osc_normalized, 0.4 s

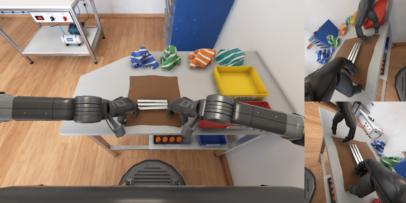R 330 -101 32, -1 -1 -100, 74 67 -2, 39, tips 14 20 125, 21 74 126, 4 75 126, -12 75 122, -27 77 109. L 330 97 33, -1 1 -100, -74 67 2, 40, tips 15 -19 124, 21 -74 126, 4 -74 126, -13 -75 122, -28 -77 109. Base. Head 0 55. Camera 88 0 553, 53 0 -85, 0 -100 0

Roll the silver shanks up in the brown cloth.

[0.003, 0.004, -0.032, 0.000, 0.000, 0.000, 0.18, 0.000, 0.000, 0.000, 0.000, 0.000, 0.000, 0.000, 0.000, 0.000, 0.000, 0.000, 0.000, 0.000, 0.000, 0.000, -0.002, 0.000, -0.034, 0.000, 0.000, 0.000, 0.17, 0.000, 0.000, 0.000, 0.000, 0.000, 0.000, 0.000, 0.000, 0.000, 0.000, 0.000, 0.000, 0.000, 0.000, 0.000, 0.000, 0.000, 0.000, 0.000, 0.000]
